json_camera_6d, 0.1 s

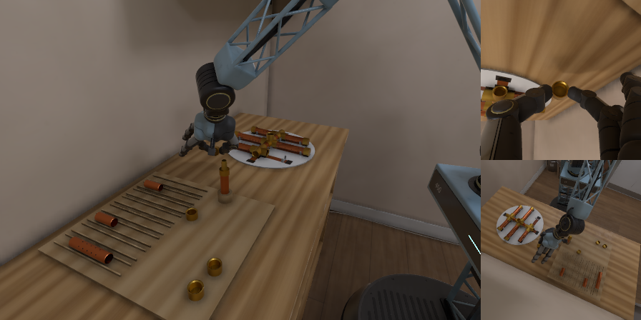R -81 -37 850, -9 46 88, -99 -13 -3, 21, tips 0 -24 175, 30 99 175, 0 20 178, -30 100 175. Base. Camera 437, 1 -88 -47
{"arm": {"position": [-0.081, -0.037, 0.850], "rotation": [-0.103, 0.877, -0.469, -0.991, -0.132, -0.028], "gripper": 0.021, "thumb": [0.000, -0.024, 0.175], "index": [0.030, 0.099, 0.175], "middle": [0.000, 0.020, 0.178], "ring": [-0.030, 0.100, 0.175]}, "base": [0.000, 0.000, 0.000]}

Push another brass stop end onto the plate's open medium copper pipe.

{"arm": {"position": [-0.080, -0.016, 0.861], "rotation": [-0.101, 0.877, -0.469, -0.991, -0.131, -0.031], "gripper": 0.007, "thumb": [0.000, -0.011, 0.171], "index": [0.030, 0.099, 0.175], "middle": [0.000, -0.001, 0.169], "ring": [-0.030, 0.100, 0.175]}, "base": [0.000, 0.000, 0.000]}
